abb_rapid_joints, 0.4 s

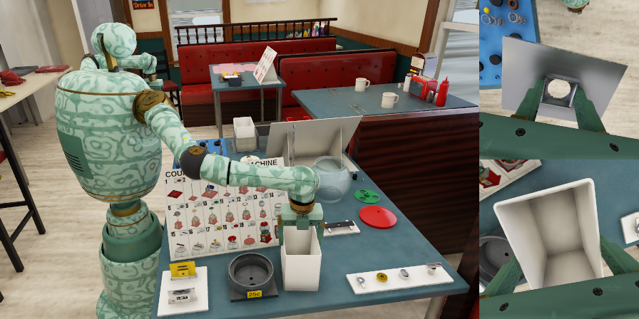R joints 127 118 -114 59 -132 100 -123, 111 -780 120, 2 0 -100, 59 -81 1, 99. L joints 118 60 -102 122 135 -108 124, 412 260 279, 0 0 -100, -49 87 0, 43. Torso joints 303. Base. Camera -550 -1127 778, 67 58 -46, 63 -77 -4
T_ROB_R: MoveAbsJ [126.7,118.5,-114.5,59.5,-131.6,100.5,-122.5], vmax, fine, tool0;
T_ROB_R: g_MoveTo 99.5;
T_ROB_L: MoveAbsJ [117.9,60.0,-102.3,121.9,135.1,-107.8,124.3], vmax, fine, tool0;
T_ROB_L: g_MoveTo 42.8;
Set_torso [303.0];
Set_base [0.0,0.0,0.0];

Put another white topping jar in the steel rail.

T_ROB_R: MoveAbsJ [124.4,118.3,-112.1,60.5,-131.6,101.8,-122.5], vmax, fine, tool0;
T_ROB_R: g_MoveTo 89.6;
T_ROB_L: MoveAbsJ [118.0,60.1,-102.2,121.9,135.2,-107.9,124.3], vmax, fine, tool0;
T_ROB_L: g_MoveTo 32.7;
